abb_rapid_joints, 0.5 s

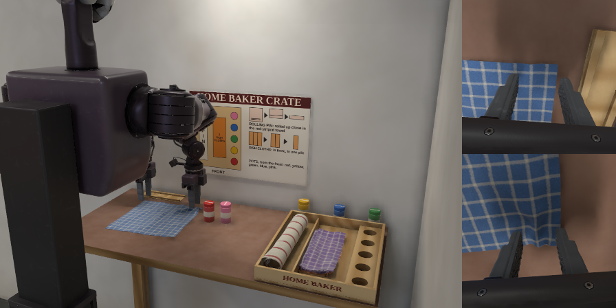R joints 82 -14 -127 32 -62 24 51, 588 11 33, 0 0 -100, 100 6 0, 36. L joints 89 25 -125 65 -57 13 48, 576 223 35, 0 0 -100, 100 6 0, 44. Torso joints 829. Base. Camera -761 -744 672, 88 39 -28, 41 -91 0
T_ROB_R: MoveAbsJ [81.5,-14.0,-127.4,31.8,-62.3,24.1,51.1], vmax, fine, tool0;
T_ROB_R: g_MoveTo 36.3;
T_ROB_L: MoveAbsJ [89.2,25.3,-124.5,65.3,-57.4,13.2,47.6], vmax, fine, tool0;
T_ROB_L: g_MoveTo 44.4;
Set_torso [829.4];
Set_base [0.0,0.0,0.0];

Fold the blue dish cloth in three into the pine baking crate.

T_ROB_R: MoveAbsJ [86.4,-8.9,-122.2,42.8,-64.6,19.7,52.8], vmax, fine, tool0;
T_ROB_L: MoveAbsJ [92.6,27.8,-123.2,71.0,-60.4,11.8,49.5], vmax, fine, tool0;
Set_base [0.1,-0.1,0.0];
